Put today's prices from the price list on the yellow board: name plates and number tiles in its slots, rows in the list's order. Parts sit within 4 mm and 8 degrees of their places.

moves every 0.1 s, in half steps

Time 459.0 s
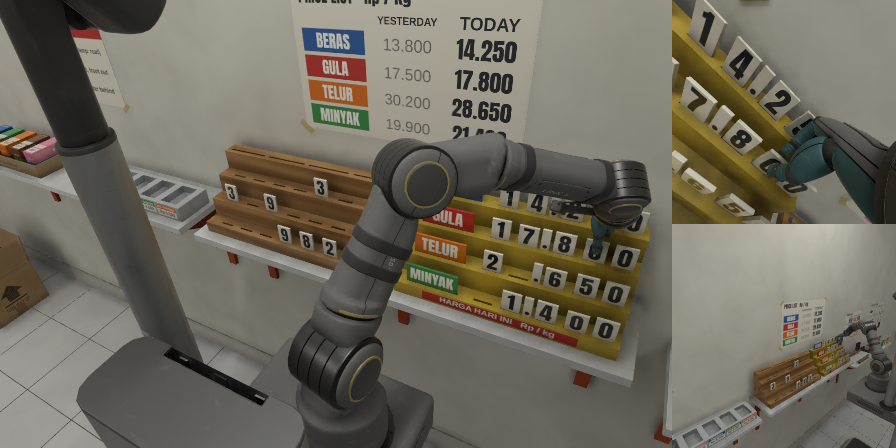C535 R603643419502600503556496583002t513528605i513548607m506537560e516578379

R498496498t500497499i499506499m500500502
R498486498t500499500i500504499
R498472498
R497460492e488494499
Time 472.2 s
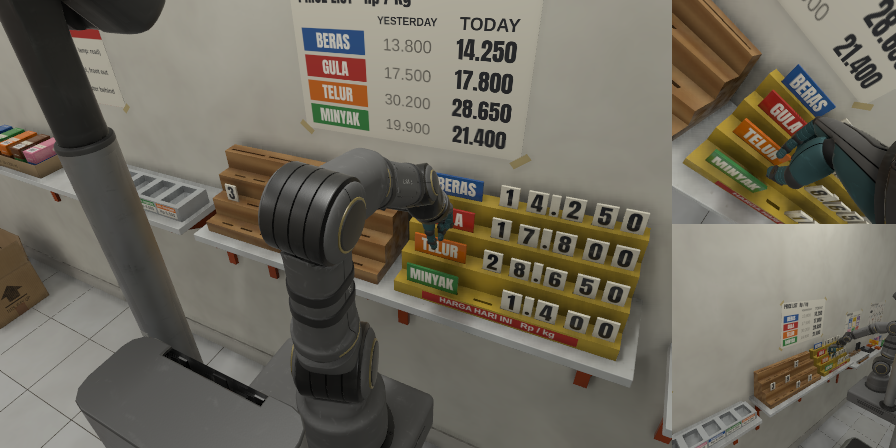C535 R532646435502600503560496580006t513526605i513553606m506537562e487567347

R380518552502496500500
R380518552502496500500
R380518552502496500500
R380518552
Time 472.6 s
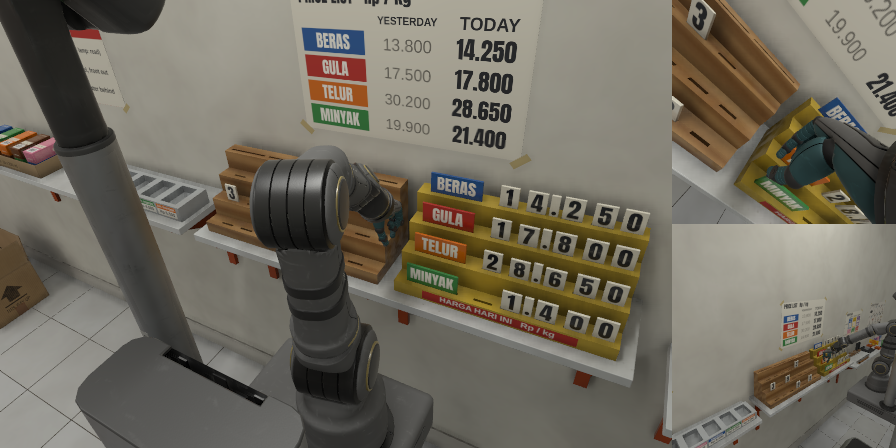C535 R509649444503600504558495581006t513526605i513553606m506537562e484566352

R382518554502498500500
R384518556502498500500
R394518561
R405520568502498502500
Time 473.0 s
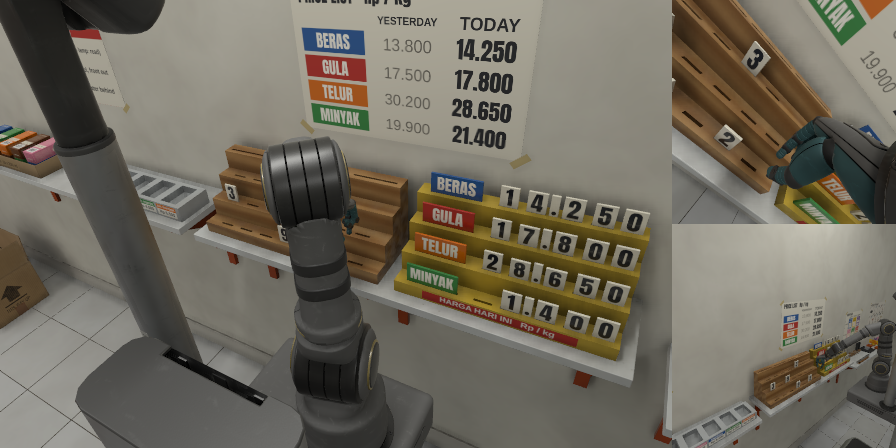C535 R487653455504600504557494582006t513526605i513553606m506537562e485567364

R437526566502498502500
R474534560
R499536544
R508532525
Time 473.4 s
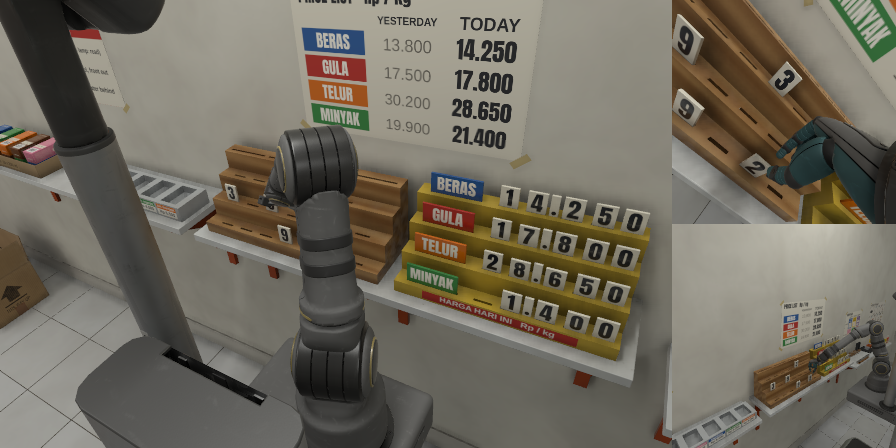C535 R479658466503600505557494582006t513526605i513553606m506537562e487570378

R507524511
R506516502
hold
R502502500
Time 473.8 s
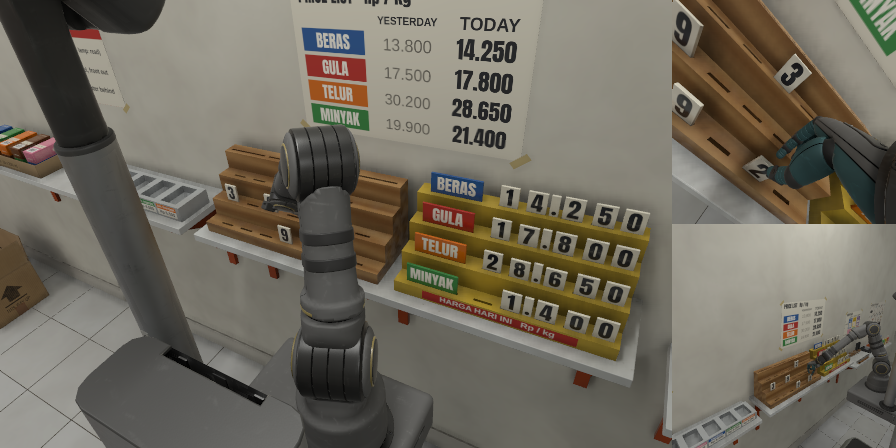C535 R480662467503600505557494582006t513526605i513553606m506537562e487571381

hold
R502500500
hold
Rt500502500i500498500
R502510498t500506500i500494500
R502526498i501494500
R502532500t500506500i501493500
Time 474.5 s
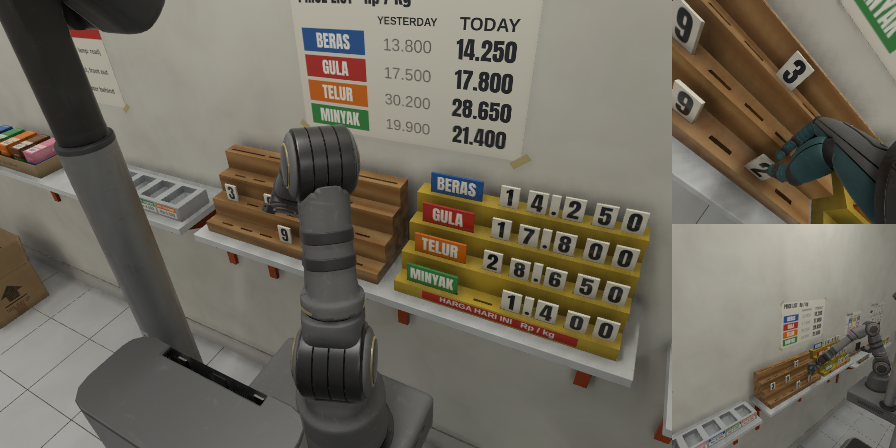C535 R480664467503600505557494582000t513530605i513549606m506537562e487572383

R502526500t500505500i501493499
R502514500t500505500
R502508500t500503499
Ri501497499m500500499
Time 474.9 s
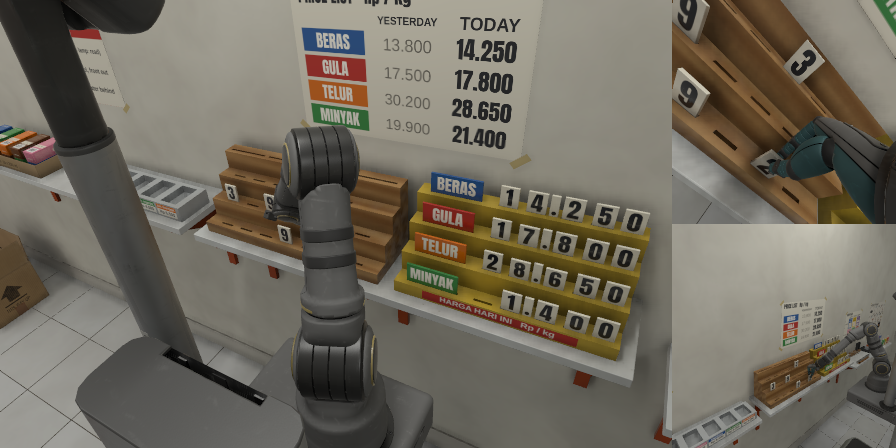C535 R480668467503600505557494582000t512532606i514546606m506537562e487573385

R502502500
Rt501503499i500497499m500500498
hold
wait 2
R502490500
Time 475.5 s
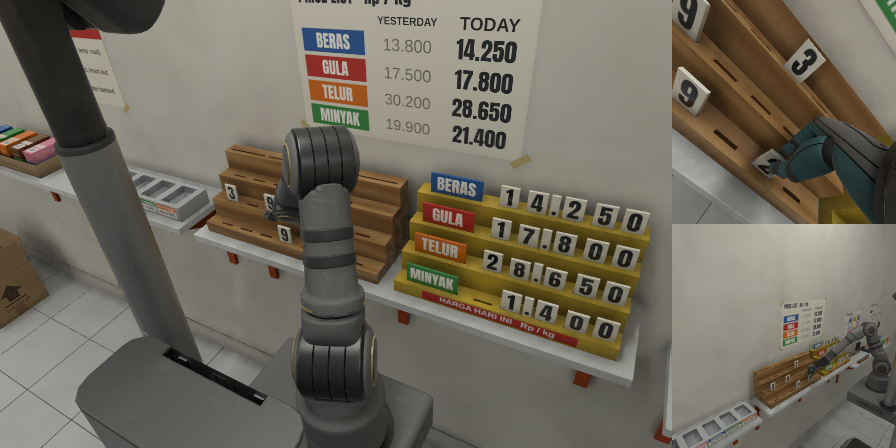C535 R480668467503600505557494582000t512532605i514546606m506537560e487573385

R502478500
R500464498
R500458496
R499450484
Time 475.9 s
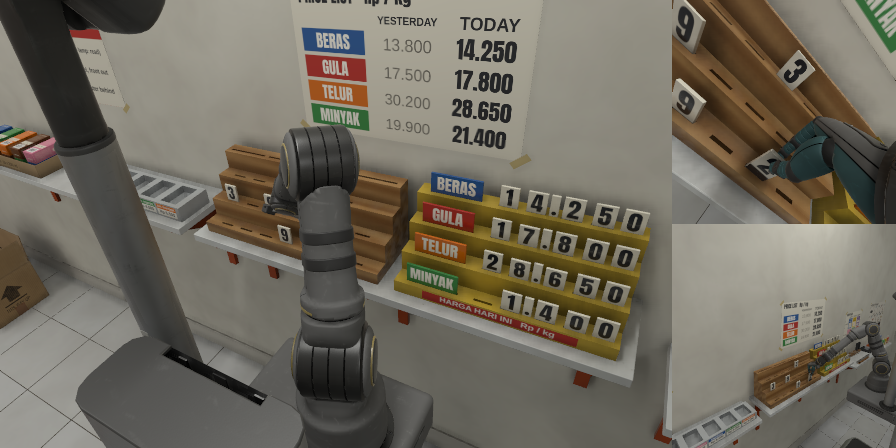C535 R480663467503600505557494582000t513532605i513546606m506537560e487571381

R500448468
R521446455
R553446451
R584454449
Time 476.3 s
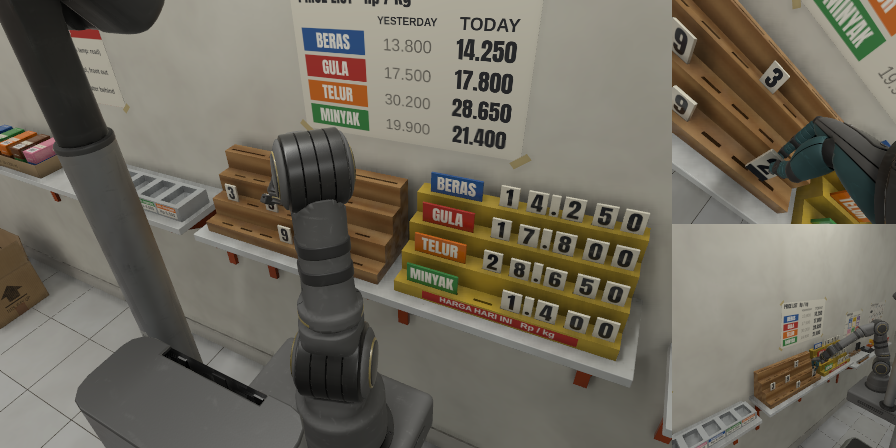C535 R483653460503600506557494582000t513532605i513546606m506537560e486568369

R602462447
R610472443
R612478441
R612482441500500498500
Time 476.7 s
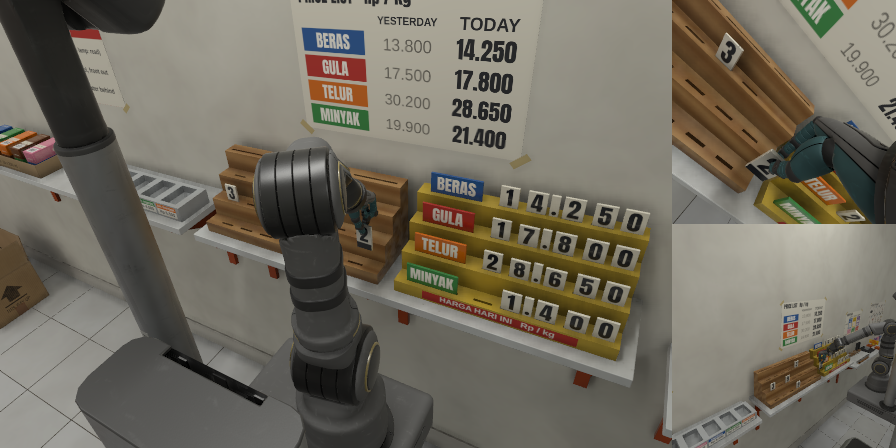C535 R502647450503600506557494582000t513532605i513546606m506537560e483566354

R612482441
R612484439
R610486437e517506459
R608488437
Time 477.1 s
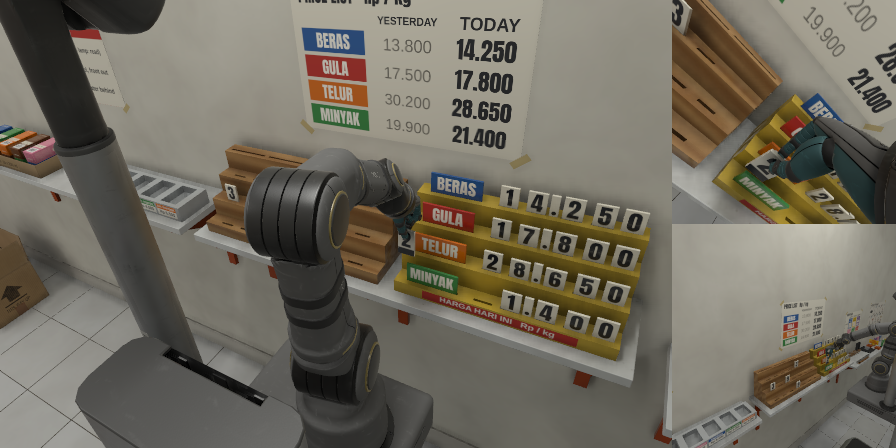C535 R523644439503600506557493582000t513532605i513546606m506537560e484567346

R605492435
R603504431500502498500
R599518428
R590534436
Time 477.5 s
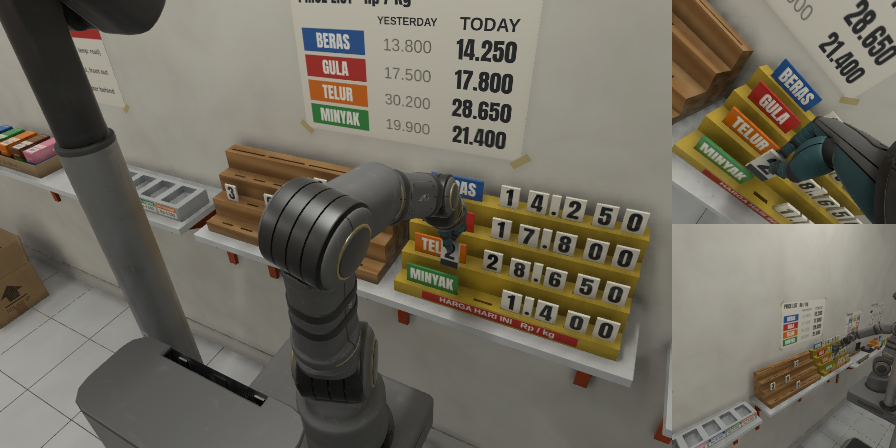C535 R542644426504600507557492582000t513532605i513546606m506537560e489568340

R580544449
R564550476
R548550503
R529542516
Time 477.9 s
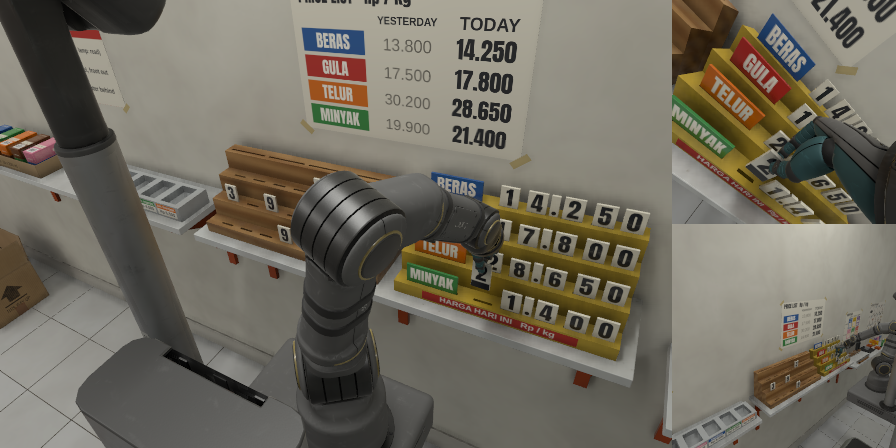C535 R553652420504600507557492582000t513532605i513546606m506537560e497568343

R515534513
R508524505
R504516502
R502510500
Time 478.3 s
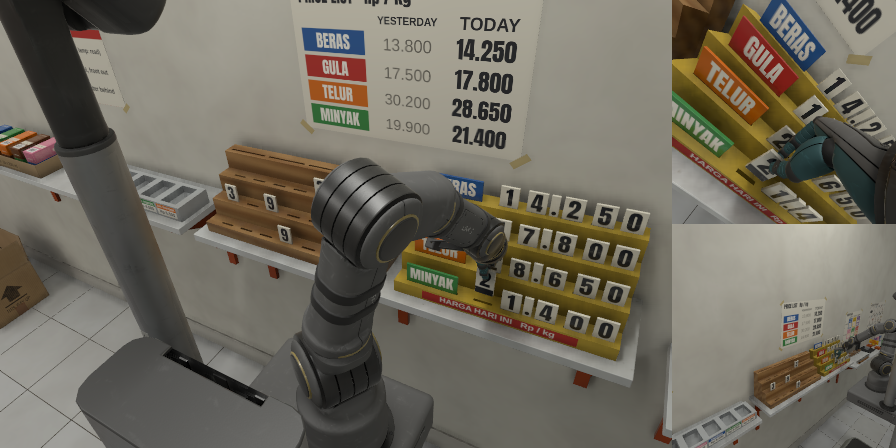C535 R556658422504600506557492582000t513532605i513546606m506537560e500568347

R500504500
hold
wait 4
R500500502
hold
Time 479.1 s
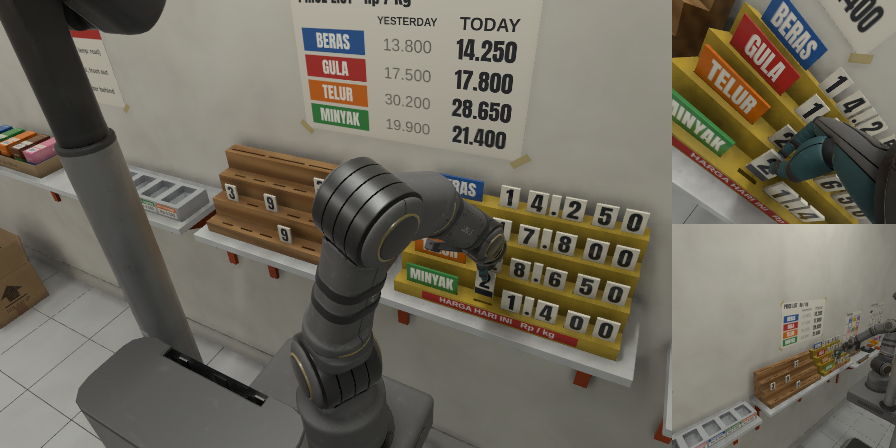C535 R556659422504600506557492582000t513532605i513546606m506537560e500568348

hold
hold
R502512502500496502500
R504524502500492502500
R504530502
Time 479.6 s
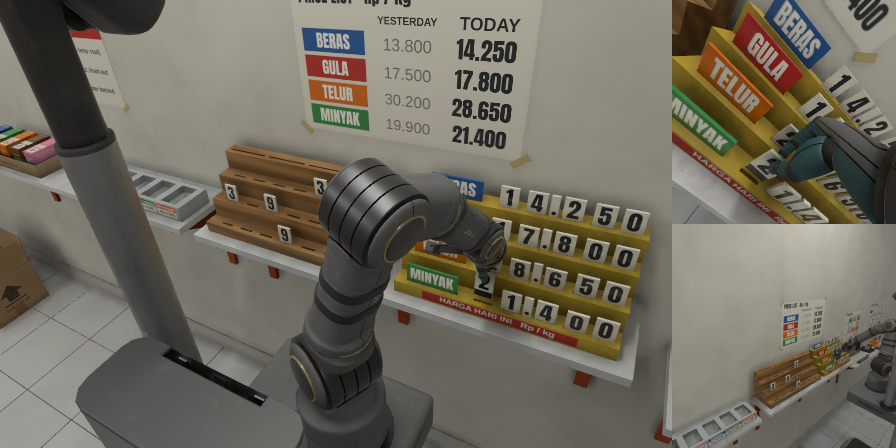C535 R556661423503600506555493583000t513532605i513546606m506537560e503569347

R502528500
R500526500
R500526500498500500500
R502522500
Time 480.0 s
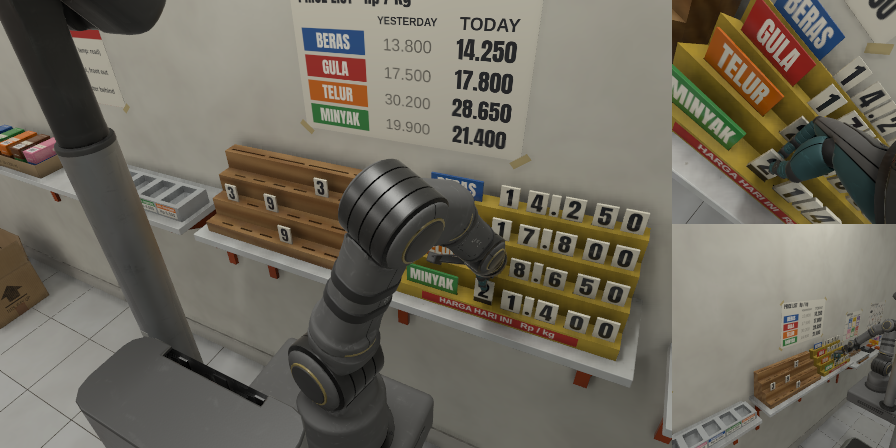C535 R556666422503600506554493584000t513532605i513546606m506537560e507570349

R502516500
R502510500
hold
hold
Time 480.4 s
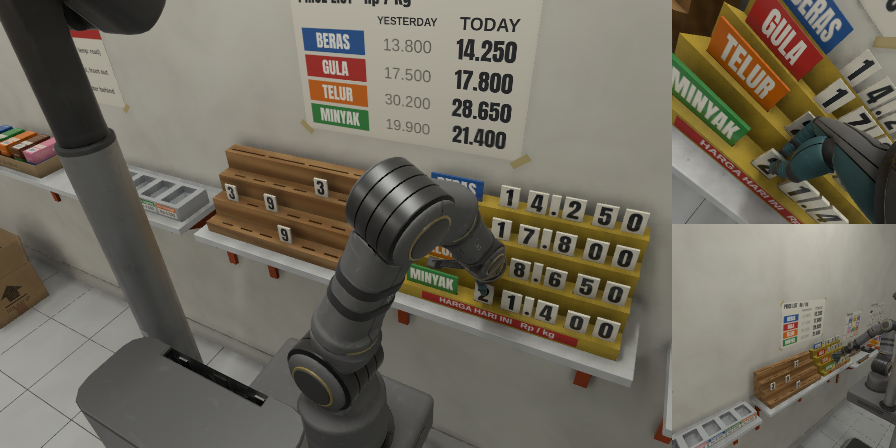C535 R556668422503600506554493584000t513532605i514546606m506537560e508570350

hold
R500498500t500501499i500499499
Rt499500500i500499500
Rt500499500i500501500
Rt500498500i500502500
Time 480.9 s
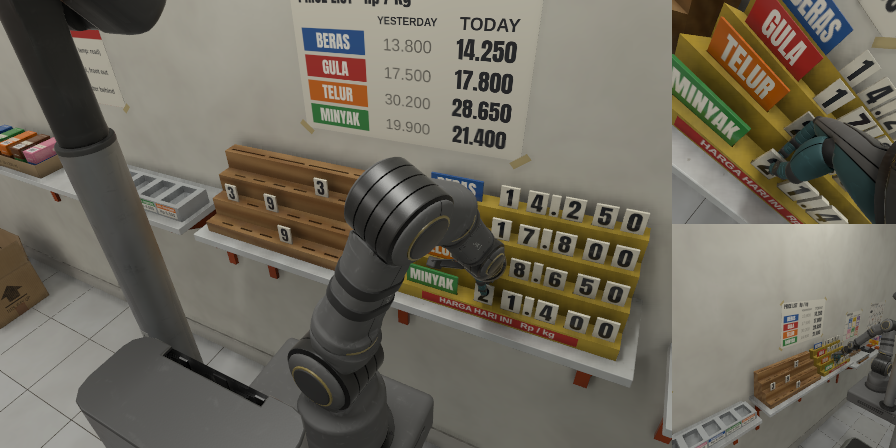C535 R556668422503600506554493584000t512531605i513547606m506537560e508570350

Rt501498500i500502499
Rt500497500i499505500
R500498500t500492500i498513499m500500501
R500496500t500488500i499517499m500500502
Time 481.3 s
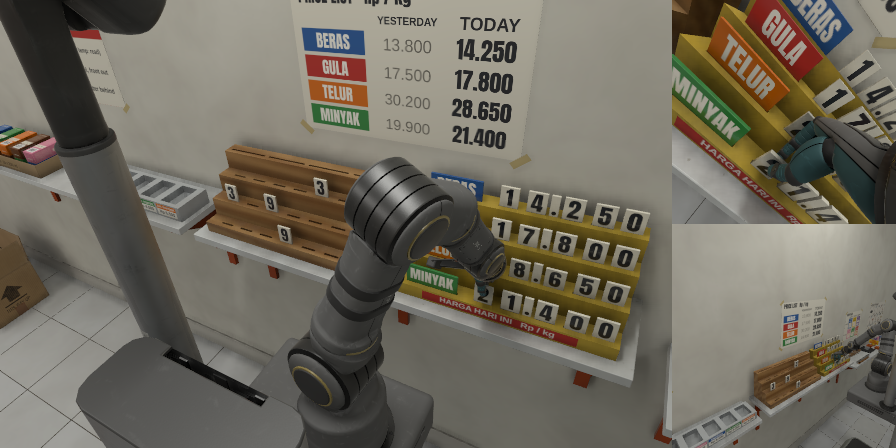C535 R556668422503600506554493584003t512527605i513549607m506537560e508570350

R500486500t500485499i499517498
R500474500t500490499i500513499
R500460498i500514500
R497452492i500511500
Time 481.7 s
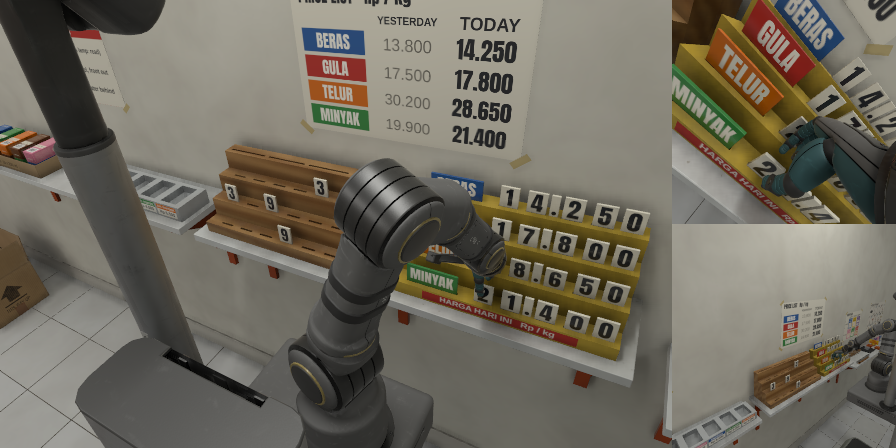C535 R555664422503600506554493584023t512514604i513563605m506537562e505569348

R489444479i500508500e457496453
R480440469i500500501
R475432458500502502500i500497501m499500501
R471424450500504500500
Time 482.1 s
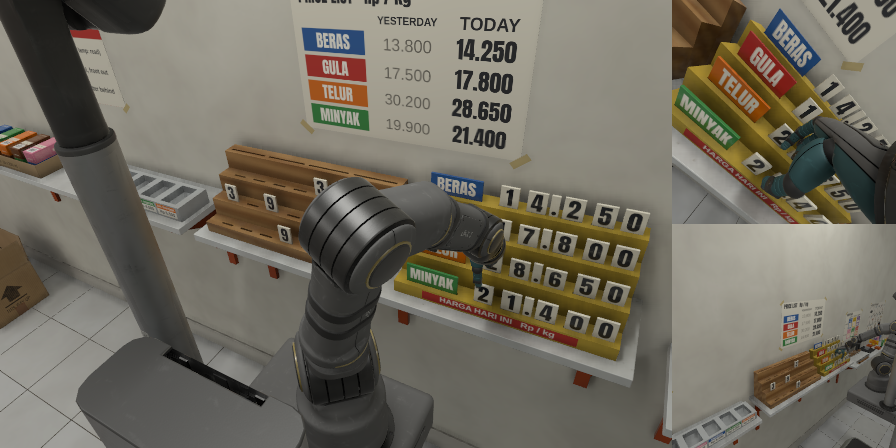C535 R553654418503600506554493584027t512513604i513569605m506537562e496569338

R469420448500504500500
R473428452498504500500i500499500
R478444462
R486462475
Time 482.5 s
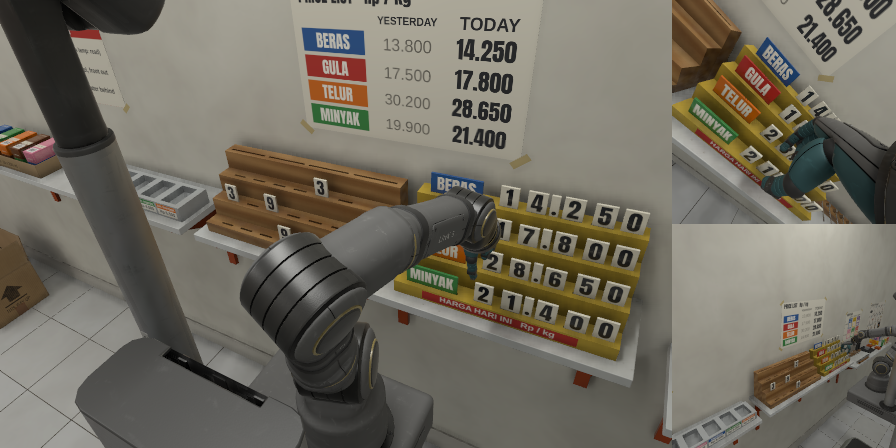C535 R547639408504600505557493582026t512513604i513566606m505537562e484574324

R491476485
R495486492
R498490496
hold
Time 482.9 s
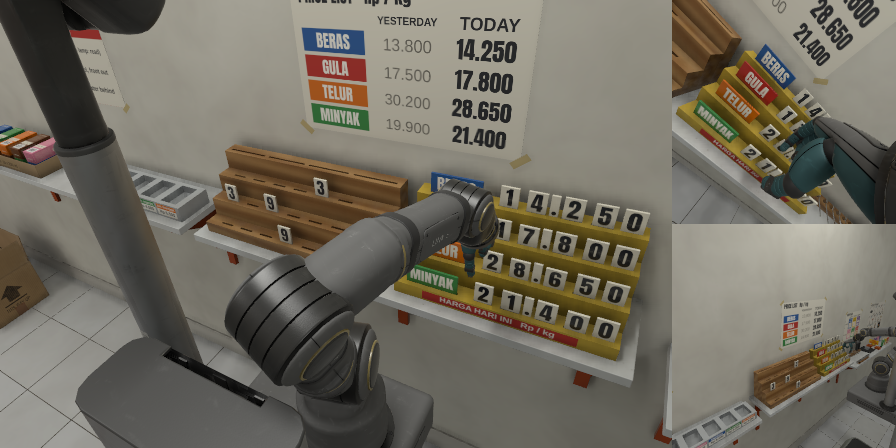C535 R546636405504600505557494582026t512513604i513566606m505537562e482576321

hold
hold
hold
hold
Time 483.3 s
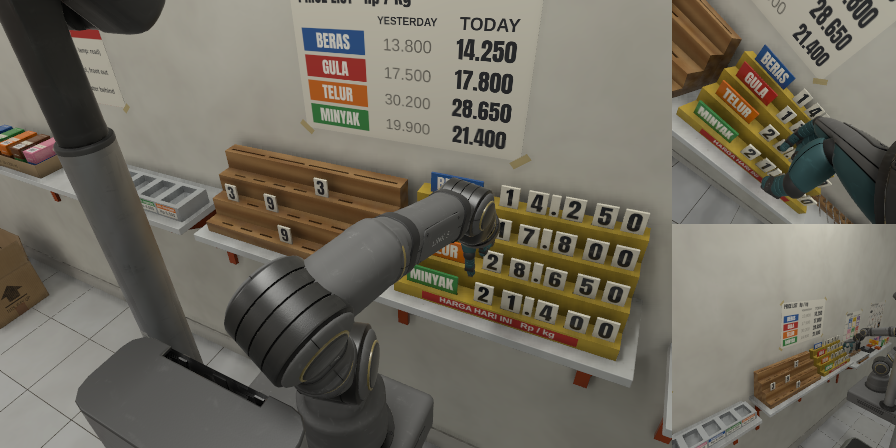C535 R546636405503600505557494582026t512513604i513566606m505537562e482576321

hold
hold
hold
hold
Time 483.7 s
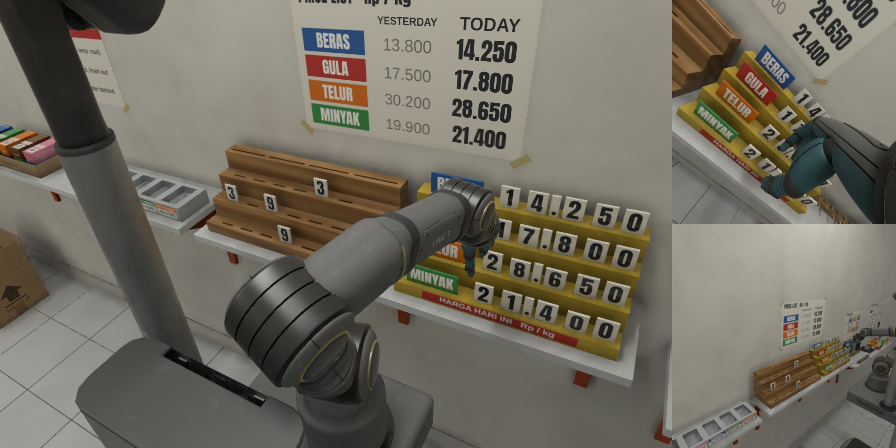C535 R546636405503600505557494582026t512513604i513566606m505537562e482576321

done
